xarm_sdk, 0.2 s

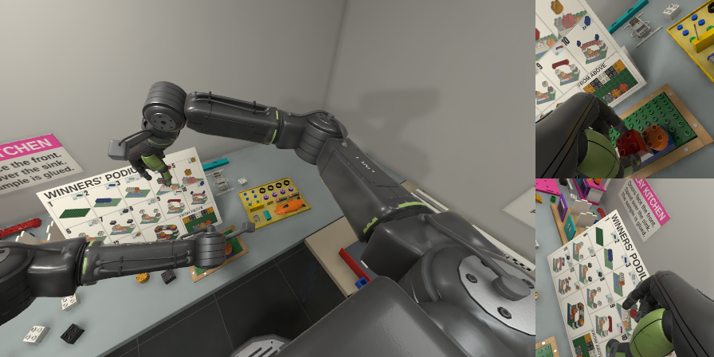R 539 22 1092, 0 -1 -100, 76 65 0, 27, tips 15 17 124, 14 76 125, 7 43 74, -10 40 66, -21 39 60. L 426 -46 848, -1 -1 -100, -100 -3 1, 14, tips 16 -26 124, 15 -66 125, 7 -45 62, -10 -43 56, -22 -42 51. Base. Camera 95 -42 1441, 62 -36 -70, -50 -87 0
right.set_servo_cartesian([539.2, 21.7, 1091.6, -179.8, 0.2, 130.6])
right.set_gripper_position(242)
right.move_thumb(14.6, 17.4, 124.1)
right.move_index(14.5, 76.3, 125.0)
right.move_middle(6.6, 43.1, 73.7)
right.move_ring(-9.9, 40.1, 65.9)
right.move_little(-21.1, 39.4, 59.6)
left.set_servo_cartesian([425.8, -45.6, 848.1, 179.6, -0.3, -88.1])
left.set_gripper_position(125)
left.move_thumb(15.6, -26.2, 124.0)
left.move_index(14.9, -65.8, 124.9)
left.move_middle(6.7, -44.9, 62.4)
left.move_ring(-10.1, -43.4, 55.6)
left.move_little(-21.9, -41.7, 50.9)
base.move(0.0, 0.0, 0.0)

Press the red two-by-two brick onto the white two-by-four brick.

right.set_servo_cartesian([539.3, 21.8, 1091.5, -179.7, 0.2, 130.6])
right.set_gripper_position(240)
right.move_thumb(14.6, 16.7, 124.2)
right.move_index(14.4, 76.1, 125.0)
right.move_middle(6.6, 43.1, 73.8)
right.move_ring(-9.9, 40.0, 65.8)
right.move_little(-20.9, 39.5, 59.6)
left.set_servo_cartesian([426.6, -47.3, 845.2, 179.6, -0.3, -88.1])
left.set_gripper_position(4)
left.move_thumb(20.5, -64.4, 107.1)
left.move_index(20.9, -31.8, 108.9)
left.move_ring(-10.4, -42.8, 55.7)
left.move_little(-21.5, -41.7, 50.9)
